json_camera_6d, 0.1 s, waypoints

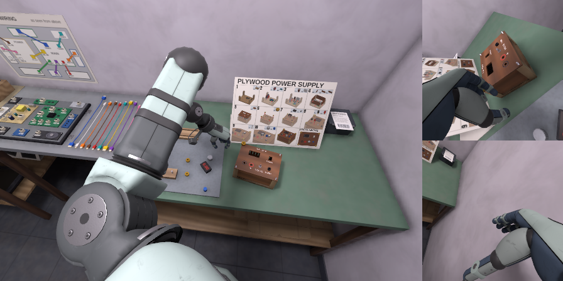R 520 277 55, 0 62 79, 69 -57 45, 81, tips 13 -10 103, 18 89 104, 3 90 105, -11 90 102. L 40 24 794, 3 61 79, -100 -1 5, 16, tips 13 -19 104, 13 -60 105, 5 -37 62, -9 -34 55. Base. Head 43 52. Camera 764, 0 -62 -79
{"right": {"position": [0.520, 0.277, 0.055], "rotation": [-0.727, -0.541, 0.423, 0.687, -0.573, 0.447], "gripper": 0.081, "thumb": [0.013, -0.010, 0.103], "index": [0.018, 0.089, 0.104], "middle": [0.003, 0.090, 0.105], "ring": [-0.011, 0.090, 0.102]}, "left": {"position": [0.040, 0.024, 0.794], "rotation": [-0.040, 0.794, -0.606, -0.999, -0.014, 0.047], "gripper": 0.016, "thumb": [0.013, -0.019, 0.104], "index": [0.013, -0.060, 0.105], "middle": [0.005, -0.037, 0.062], "ring": [-0.009, -0.034, 0.055]}, "base": [0.000, 0.000, 0.000], "head": [0.757, 0.906]}

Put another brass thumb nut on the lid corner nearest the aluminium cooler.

{"right": {"position": [0.521, 0.277, 0.055], "rotation": [-0.727, -0.541, 0.423, 0.687, -0.574, 0.447], "gripper": 0.081, "thumb": [0.013, -0.010, 0.103], "index": [0.018, 0.089, 0.104], "middle": [0.003, 0.090, 0.105], "ring": [-0.011, 0.090, 0.102]}, "left": {"position": [-0.087, 0.071, 0.758], "rotation": [0.341, 0.740, -0.580, -0.940, 0.270, -0.208], "gripper": 0.016, "thumb": [0.013, -0.019, 0.105], "index": [0.013, -0.060, 0.106], "middle": [0.005, -0.036, 0.061], "ring": [-0.009, -0.033, 0.055]}, "base": [0.000, 0.000, 0.000], "head": [0.747, 0.907]}
